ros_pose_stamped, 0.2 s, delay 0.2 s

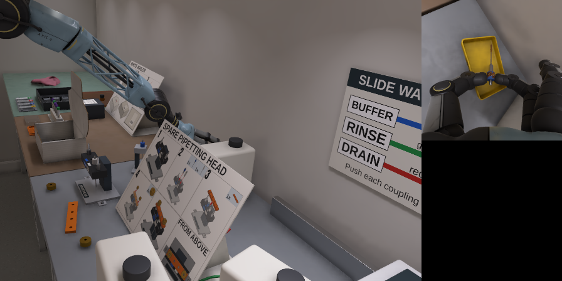R 1058 36 58, 58 17 -79, 74 -52 43, 12, tips 0 -20 158, 30 104 172, 0 14 160, -30 104 172. Camera 636 -1048 592, 38 85 -37, 92 -37 8
pose: {position: {x: 1.0576, y: 0.0358, z: 0.0575}, orientation: {x: 0.815, y: 0.483, z: 0.311, w: 0.081}}
gripper: {position: 0.0115}
thumb: {thumb_x: 0.0000, thumb_y: -0.0204, thumb_z: 0.1576}
index: {index_x: 0.0303, index_y: 0.1039, index_z: 0.1717}
middle: {middle_x: 0.0000, middle_y: 0.0144, middle_z: 0.1599}
ring: {ring_x: -0.0303, ring_y: 0.1036, ring_z: 0.1717}

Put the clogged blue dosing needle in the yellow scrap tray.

pose: {position: {x: 1.0574, y: 0.0345, z: 0.0441}, orientation: {x: 0.815, y: 0.483, z: 0.311, w: 0.081}}
gripper: {position: 0.0000}
thumb: {thumb_x: 0.0000, thumb_y: -0.0179, thumb_z: 0.1565}
index: {index_x: 0.0303, index_y: 0.1043, index_z: 0.1715}
middle: {middle_x: 0.0000, middle_y: 0.0095, middle_z: 0.1576}
ring: {ring_x: -0.0303, ring_y: 0.1043, ring_z: 0.1711}
